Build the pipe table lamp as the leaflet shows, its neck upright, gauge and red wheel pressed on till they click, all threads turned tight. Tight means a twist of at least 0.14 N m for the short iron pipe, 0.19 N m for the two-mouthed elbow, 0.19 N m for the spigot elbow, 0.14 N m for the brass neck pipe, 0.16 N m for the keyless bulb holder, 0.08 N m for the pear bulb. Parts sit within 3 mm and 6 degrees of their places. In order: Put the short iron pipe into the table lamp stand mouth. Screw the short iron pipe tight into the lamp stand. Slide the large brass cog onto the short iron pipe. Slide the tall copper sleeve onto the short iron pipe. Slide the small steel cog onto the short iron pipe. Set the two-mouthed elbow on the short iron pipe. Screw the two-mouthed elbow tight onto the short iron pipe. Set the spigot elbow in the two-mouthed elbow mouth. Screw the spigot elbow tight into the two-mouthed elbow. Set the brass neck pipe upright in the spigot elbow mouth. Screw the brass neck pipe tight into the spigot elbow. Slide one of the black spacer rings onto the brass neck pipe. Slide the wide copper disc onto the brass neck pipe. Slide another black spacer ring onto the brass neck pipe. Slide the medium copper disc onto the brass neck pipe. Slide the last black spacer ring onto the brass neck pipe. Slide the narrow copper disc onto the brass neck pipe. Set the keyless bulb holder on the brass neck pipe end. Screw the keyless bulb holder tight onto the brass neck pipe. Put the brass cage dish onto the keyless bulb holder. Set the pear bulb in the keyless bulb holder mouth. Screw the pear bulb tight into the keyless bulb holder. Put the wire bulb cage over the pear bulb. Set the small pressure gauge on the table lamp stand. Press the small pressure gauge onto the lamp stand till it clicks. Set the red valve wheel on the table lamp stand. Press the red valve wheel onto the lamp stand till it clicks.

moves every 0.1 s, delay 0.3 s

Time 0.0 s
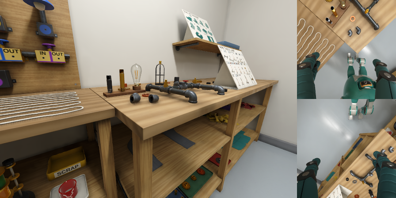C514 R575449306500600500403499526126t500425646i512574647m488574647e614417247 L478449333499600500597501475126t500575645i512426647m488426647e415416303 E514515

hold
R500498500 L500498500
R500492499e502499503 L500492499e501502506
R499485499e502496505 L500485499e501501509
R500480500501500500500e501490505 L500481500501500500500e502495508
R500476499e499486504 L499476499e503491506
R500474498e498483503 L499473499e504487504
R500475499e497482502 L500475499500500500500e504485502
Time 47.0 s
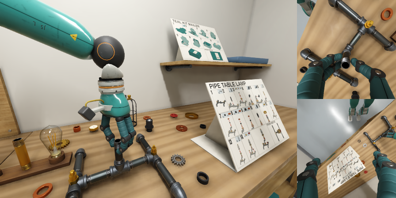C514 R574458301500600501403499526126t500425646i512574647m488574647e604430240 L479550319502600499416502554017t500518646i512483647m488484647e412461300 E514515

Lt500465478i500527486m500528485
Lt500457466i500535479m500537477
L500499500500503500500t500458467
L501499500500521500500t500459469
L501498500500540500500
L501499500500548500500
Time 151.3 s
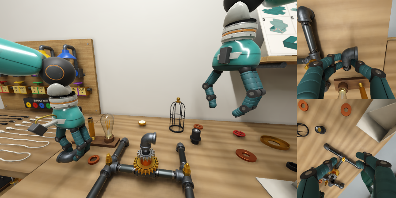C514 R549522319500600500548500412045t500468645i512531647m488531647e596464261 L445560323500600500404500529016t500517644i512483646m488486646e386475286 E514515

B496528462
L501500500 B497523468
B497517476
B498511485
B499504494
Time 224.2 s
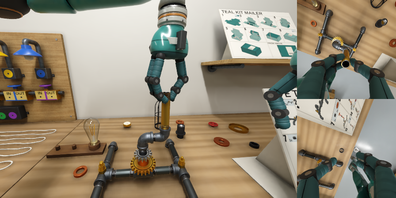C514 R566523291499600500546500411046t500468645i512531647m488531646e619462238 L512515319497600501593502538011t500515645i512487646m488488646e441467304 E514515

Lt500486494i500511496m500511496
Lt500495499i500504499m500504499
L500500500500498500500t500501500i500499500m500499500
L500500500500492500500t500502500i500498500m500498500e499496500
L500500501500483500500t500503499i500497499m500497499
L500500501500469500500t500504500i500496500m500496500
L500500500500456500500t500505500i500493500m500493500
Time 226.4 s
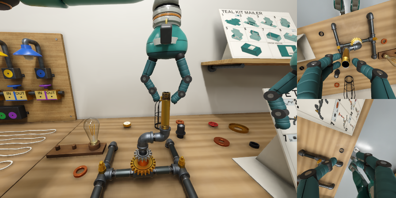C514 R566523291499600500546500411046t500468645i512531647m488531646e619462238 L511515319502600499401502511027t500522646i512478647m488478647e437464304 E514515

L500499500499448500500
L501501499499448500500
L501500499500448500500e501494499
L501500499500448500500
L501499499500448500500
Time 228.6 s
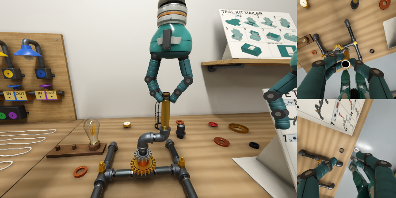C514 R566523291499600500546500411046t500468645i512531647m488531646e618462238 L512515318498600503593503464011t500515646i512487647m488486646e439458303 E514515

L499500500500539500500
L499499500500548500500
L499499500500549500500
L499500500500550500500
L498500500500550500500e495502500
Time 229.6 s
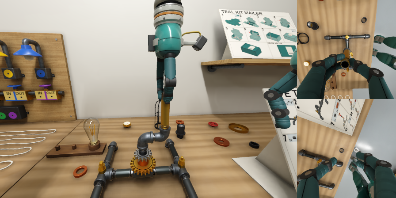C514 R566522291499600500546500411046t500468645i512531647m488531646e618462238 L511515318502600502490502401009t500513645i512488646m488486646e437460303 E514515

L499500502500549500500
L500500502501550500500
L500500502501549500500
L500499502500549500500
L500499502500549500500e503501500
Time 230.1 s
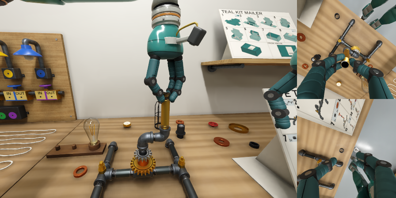C514 R566522291499600500546500411046t500468645i512531647m488531646e618462238 L511516318503600500414502449009t500513645i512488646m488486646e436462303 E514515

L501500502500550500500
L501499501501549500500
L501499501501549500500
L501500501500550500500e504499500
L502500501500550500500t500467480m500527486
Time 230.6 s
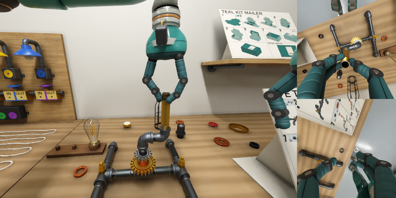C514 R566523291499600500546500411046t500468645i512531647m488531646e618462238 L511516319502600497407502537009t500513645i512488646m488486646e437465304 E514515

L502499501501550500500
L501499500501549500500
L501499500501549500500
L501500500501549500500
L501500500500546500500e503498500
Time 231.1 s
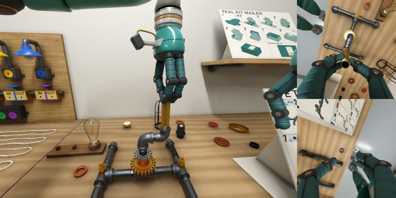C514 R566523291499600500546500411046t500468645i512531647m488531646e619462238 L511516319499600497474502597009t500513645i512488646m488486646e439465304 E514515

L501500500500530500500
hold
hold
hold
L500500500501509500500
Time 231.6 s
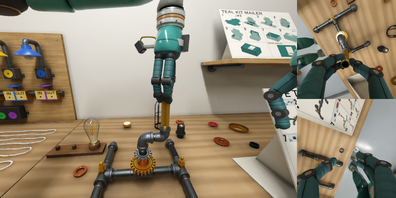C514 R566523291499600500546500411046t500468645i512531647m488531646e618462238 L511516319498600498543503590009t500513645i512488646m488487646e440466304 E514515

L500500500501515500500
L500500500500511500500
L499500500500505500500
Li500528486m500525487
hold
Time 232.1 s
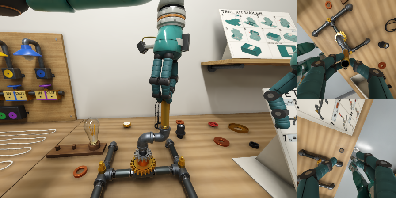C514 R566523291499600500546500411046t500468645i512531647m488531646e618462238 L512516319498600499554502584009t500513645i512486646m488488646e440466304 E514515

L499500500500502500500
L499500500500508500500
L499500500500514500500
L499500500501511500500
L499500501i500529484m500523487
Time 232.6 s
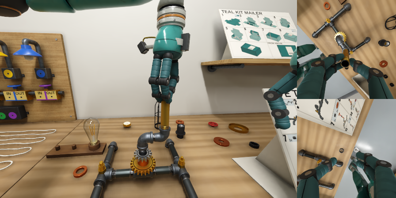C514 R566523291499600500546500411046t500468645i512531647m488531646e618462238 L512516319498600499558502582009t500513645i512486646m488488646e440466304 E514515

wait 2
Lt500483492i500516494m500512495
Lt500501500i500500501m500501500
Lt500501500i500499500m500498500
Lt500502500i500498500m500497500
Lt500503500i500497500m500496500
Lt500508500i500493500m500491500
Lt500509500m500490500
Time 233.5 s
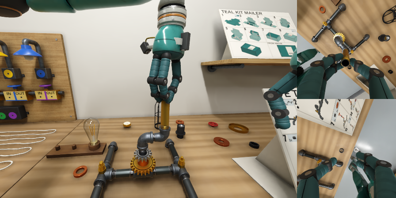C514 R566523291499600500546500411046t500468645i512531647m488531646e618462238 L512516319498600500567502574012t500515645i512484647m488488646e441466304 E514515

Lt500506500m500490500
Lt500502500m500496500
hold
L500494500m500501500
L500484500
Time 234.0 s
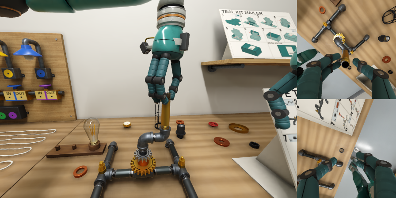C514 R566523291499600500546500411046t500468645i512531647m488531646e619462238 L511516319498600500567502574030t500524645i512477647m488477646e440466304 E514515

L499472499
L498463498500498500500
L494464496500495500500t500508500i500493499m500493500e497476496
L489473492500494500500e489474495
L481486487500494500500t500506500e478481496
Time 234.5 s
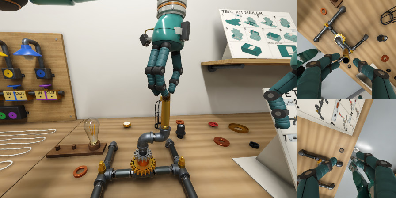C514 R566523291499600500546500411046t500468645i512531647m488531646e618462238 L511509319498600500567502574031t500525645i512476647m488476646e441463303 E514515

L473499482500492500500i500497500e469493497
L466506477500490499500
L460508472500488499500
L458509471500487499500
L460508472499489499500
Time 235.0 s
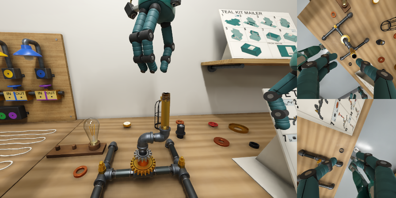C514 R566523291499600500546500411046t500468645i512531647m488531646e618462238 L503498313498600500558501581045t500532645i512470646m488469646e432453302 E514515

L467507477499492500500
L476506484499495500500
L486503491500497500500
L494501496
hold
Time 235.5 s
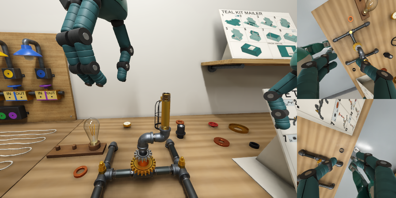C514 R566523291499600500546500411046t500468645i512531647m488531646e619462238 L482502299500600500540500591046t500532645i512469646m488469646e409455296 E514515

hold
hold
B500499502
B500496507
B500491514
B500486522
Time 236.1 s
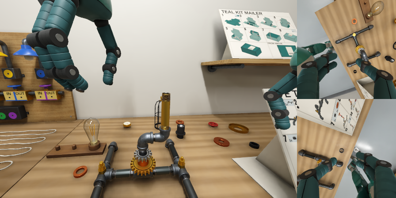C514 R566523291499600500546500411046t500468645i512531647m488531646e618462238 L479503297500600500538500593046t500532645i512469646m488469646e405455295 E514515

B501481529
B501477536
B501474542
B502471547
B502468551
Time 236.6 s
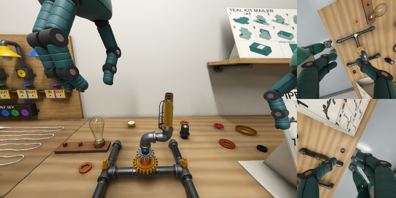C514 R566523291499600500546500411046t500468645i512531647m488531646e619462238 L479503297500600500538499592046t500532645i512469646m488469646e405455295 E514515

B502465555
B502464558
B502463559
B502463560
B503463559
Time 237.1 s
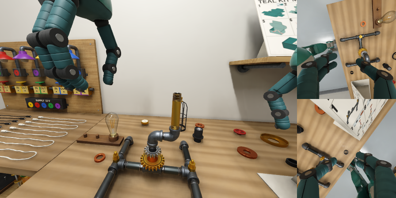C514 R566523291499600500546500411046t500468645i512531647m488531646e619462238 L479503297500600500538499592046t500532645i512469646m488469646e405455295 E514515

B503464558
B502465556
B502467553
B501471547
B501474542
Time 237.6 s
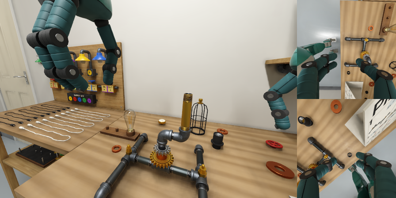C514 R566523291499600500546500411046t500468645i512531647m488531646e618462238 L479503297500600501538499592046t500532645i512469646m488469646e404455295 E514515

B501477537
B501481531
B500485524
B500490516
B500495509
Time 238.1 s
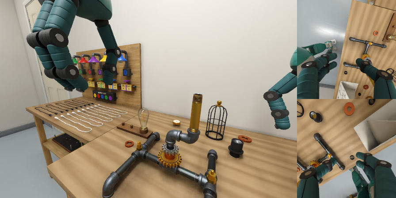C514 R566523291499600500546500411046t500468645i512531647m488531646e618462238 L479503297500600500538499592046t500532645i512469646m488469646e405455295 E514515

hold
hold
hold
hold
hold
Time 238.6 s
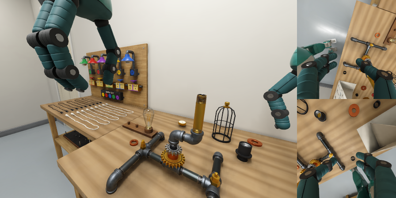C514 R566523291499600500546500411046t500468645i512531647m488531646e618462238 L479503297500600500538500593046t500532645i512469646m488469646e404455295 E514515

R502487500
R504475501
R512471503
R523477505
R536489507
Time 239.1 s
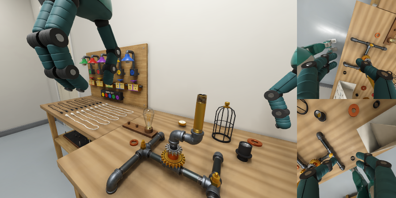C514 R566521291499600500546500411046t500468645i512531647m488531646e618462238 L479503297500600500538500592046t500532645i512469646m488469646e405455295 E514515

R546503509
R551517504
R551524497
R548531489
R544535483501501500500
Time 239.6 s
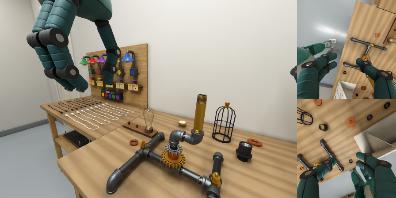C514 R581512294499600500546500411046t500468645i512531647m488531646e622459231 L479503297500600500538500592046t500532645i512469646m488469646e405455295 E514515

R542537480500502500500
R541537479e509504473
R539538479500501499500
R538539478501502499500
R536541479
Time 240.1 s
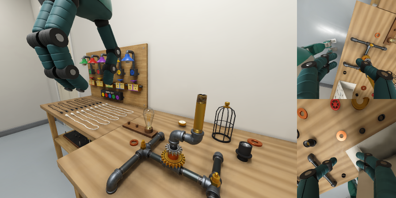C514 R607529288499600500544500410046t500468645i512531647m488531646e629464216 L479503297500600500538500592046t500532645i512469646m488469646e405455295 E514515

R534543481500501500500
R526541486500501500500
R518537490
R510530495
R505522498
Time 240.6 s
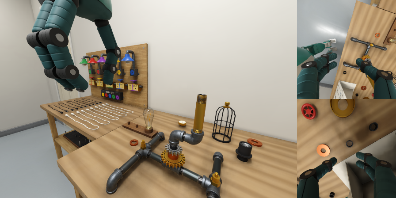C514 R627551276500600500542500409046t500468645i512531647m488531646e632468206 L479503297500600500538499592046t500532645i512469646m488469646e405455295 E514515

R501512499
hold
R500500500
hold
R500501501
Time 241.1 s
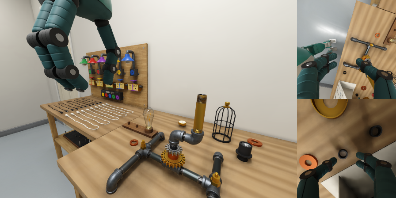C514 R632565273500600500542500409046t500468645i512531647m488531646e632474206 L479503297500600500538500593046t500532645i512469646m488469646e405455295 E514515

R497506506
R495512510499501500500
R496517508
R499519504
R500516501
R500511500
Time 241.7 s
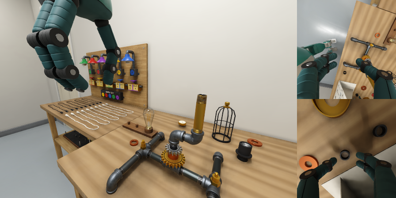C514 R631568275500600500541500409046t500468645i512531647m488531646e632476208 L479503297500600500538500592046t500532645i512469646m488469646e405455295 E514515

R500505500
hold
hold
hold
R500501500
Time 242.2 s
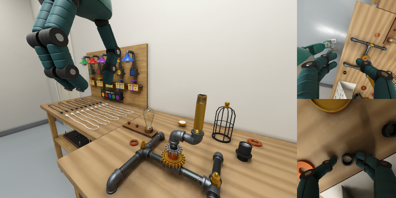C514 R631574276500600500541500409046t500468645i512531646m488531646e631480211 L479503297500600501538499592046t500532645i512469646m488469646e405455295 E514515

R501499500t500504500i500496500m500496500
Ri500495500m500495500
Rt500505500i500495500
Rt500504500i500495500m500495500
Rt500504500i500495500m500495500
Rt500504500i500495500m500495500
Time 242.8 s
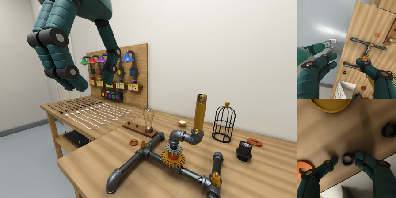C514 R631574276500600500541500409040t500471645i512528647m488528646e631480211 L479503297500600500538500592046t500532645i512469646m488469646e405455295 E514515

Rt500504500i500495500m500495500
Rt500504500i500495500m500496500
Rt500504500i500495500m500495500
Rt500499500i500495500m500501500
Rt500503499i500498499m500498499
